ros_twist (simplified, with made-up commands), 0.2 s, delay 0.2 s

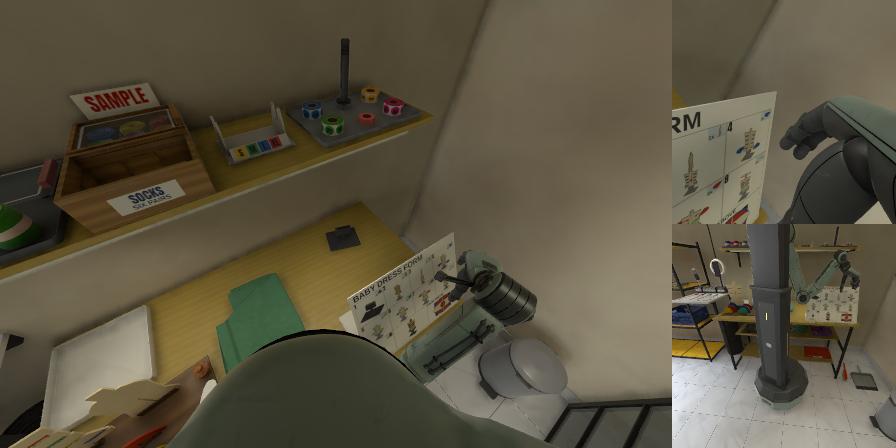R 342 -416 1084, 12 -7 -99, 73 -68 13, 100, tips 20 -4 149, 30 116 150, 8 116 150, -13 49 79. Base. Head -10 49. Camera 107 -14 1679, 64 -11 -76, -17 -99 0

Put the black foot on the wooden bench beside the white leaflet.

twist: {linear: {x: 0.030, y: -0.017, z: 0.012}, angular: {x: 0.03, y: 0.02, z: -0.02}}
gripper: {position: 0.100}
thumb: {thumb_x: 0.000, thumb_y: 0.000, thumb_z: 0.000}
index: {index_x: 0.000, index_y: 0.000, index_z: 0.000}
middle: {middle_x: 0.000, middle_y: 0.000, middle_z: 0.000}
ring: {ring_x: 0.000, ring_y: 0.000, ring_z: 0.000}
cmd_vel: {linear: {x: 0.000, y: 0.000}, angular: {z: 0.00}}
head: {pan: 0.00, tilt: 0.00}
